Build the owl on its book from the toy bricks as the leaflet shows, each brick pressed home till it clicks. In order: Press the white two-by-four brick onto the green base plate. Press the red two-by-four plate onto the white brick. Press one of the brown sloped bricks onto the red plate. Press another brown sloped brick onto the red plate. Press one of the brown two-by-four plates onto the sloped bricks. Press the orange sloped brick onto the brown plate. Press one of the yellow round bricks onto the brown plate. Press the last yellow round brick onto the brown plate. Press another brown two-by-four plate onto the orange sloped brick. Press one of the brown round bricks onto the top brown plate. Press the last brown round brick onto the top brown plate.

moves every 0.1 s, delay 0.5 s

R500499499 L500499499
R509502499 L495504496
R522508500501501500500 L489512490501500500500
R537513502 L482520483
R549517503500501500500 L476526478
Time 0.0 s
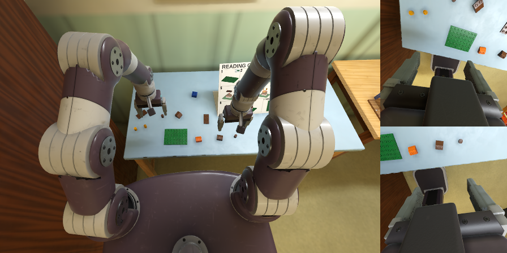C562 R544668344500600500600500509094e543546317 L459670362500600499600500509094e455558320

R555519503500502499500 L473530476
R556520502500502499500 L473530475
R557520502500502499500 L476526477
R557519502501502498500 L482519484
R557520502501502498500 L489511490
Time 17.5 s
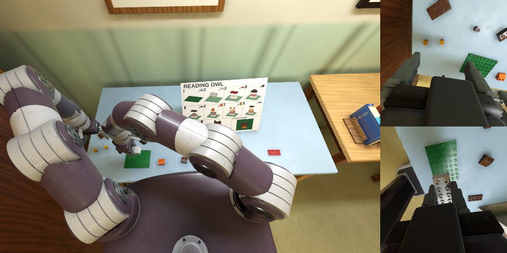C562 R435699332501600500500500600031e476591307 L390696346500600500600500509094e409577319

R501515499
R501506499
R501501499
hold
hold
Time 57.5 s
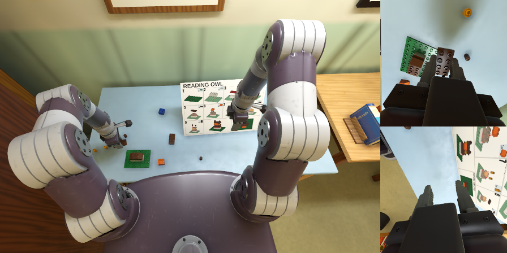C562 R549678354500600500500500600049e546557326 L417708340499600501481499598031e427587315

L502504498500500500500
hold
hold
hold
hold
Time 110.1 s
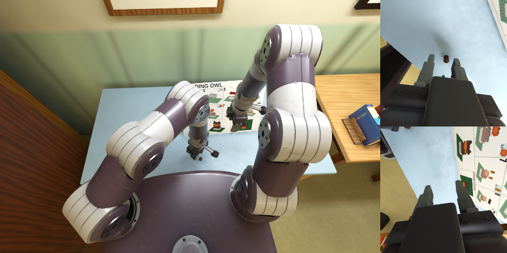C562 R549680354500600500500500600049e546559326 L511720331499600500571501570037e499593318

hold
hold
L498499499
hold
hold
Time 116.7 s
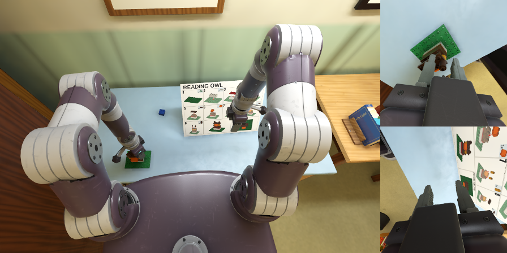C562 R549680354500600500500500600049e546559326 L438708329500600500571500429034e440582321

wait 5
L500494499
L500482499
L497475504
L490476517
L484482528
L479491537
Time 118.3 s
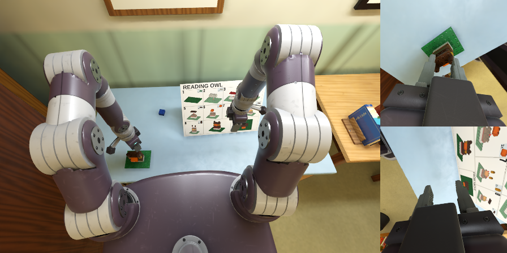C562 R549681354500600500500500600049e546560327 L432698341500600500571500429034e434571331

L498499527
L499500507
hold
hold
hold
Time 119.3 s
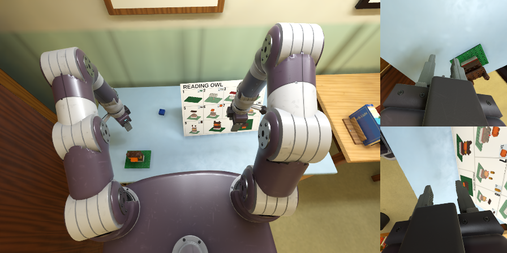C562 R549679354500600500500500600049e546558326 L422697362500600500571500429034e429576334

hold
hold
hold
hold
hold
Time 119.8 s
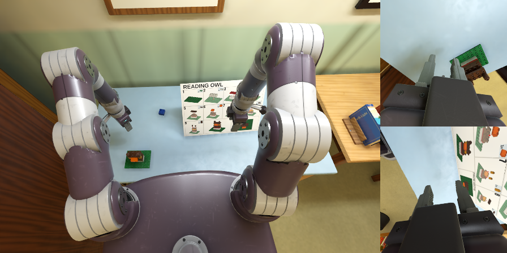C562 R549679353500600500500500600049e546558326 L422698361500600500571500429034e429577333

hold
hold
hold
hold
hold
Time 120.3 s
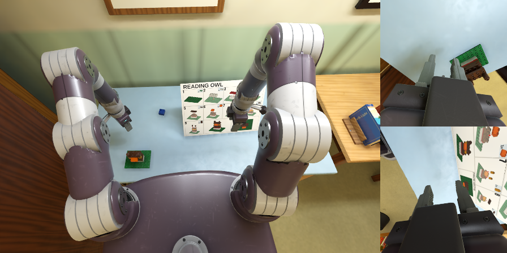C562 R549679353500600500500500600049e546558326 L422698361500600500571500429034e429577333

done
